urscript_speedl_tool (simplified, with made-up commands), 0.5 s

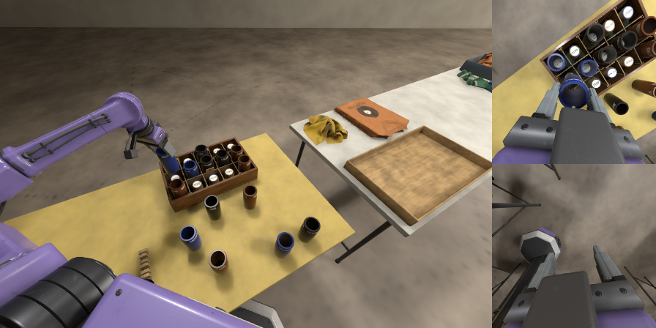R 596 483 2, 0 100 0, 92 0 -39, 72. L -291 469 473, 9 96 26, 95 0 -31, 54. Base. Head 18 49. Camera 702, 0 75 66, 100 0 0

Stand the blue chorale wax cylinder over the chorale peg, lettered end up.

right: speedl(in_tool([0.000, 0.000, 0.000, 0.00, 0.00, 0.00]), a=5)
right: rq_move(59)
left: speedl(in_tool([0.000, -0.001, 0.002, 0.00, 0.00, 0.00]), a=5)
left: rq_move(128)
set_base([0.000, 0.000, 0.000])
set_head([0.00, 0.00])
